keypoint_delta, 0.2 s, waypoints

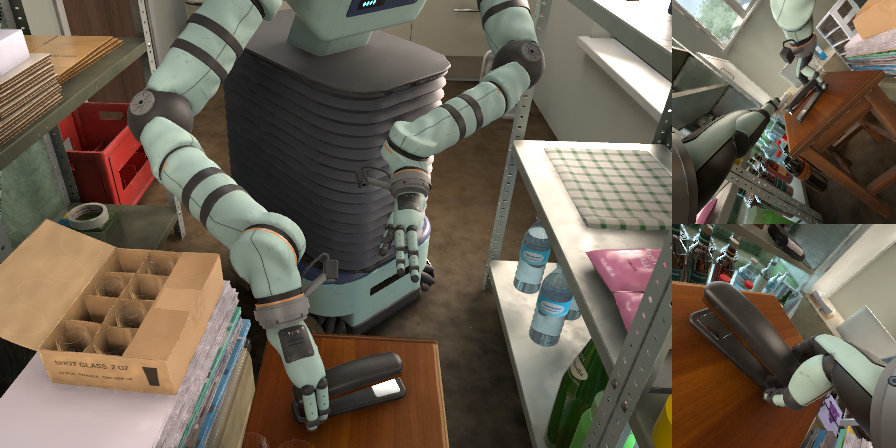R -29 568 451, 5 100 2, 32 1 -95, 30, tips 13 16 104, 17 59 105, 3 59 105. L 102 522 667, 0 93 -37, 3 37 93, 23, tips 46 -87 63, 23 -120 82, 4 -126 90. Camera 1012, 0 55 83, 100 0 0

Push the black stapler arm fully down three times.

R496502496505501484495500512t501529491i500480494m500490497 L498500502500501504500498496i500498498m500497496
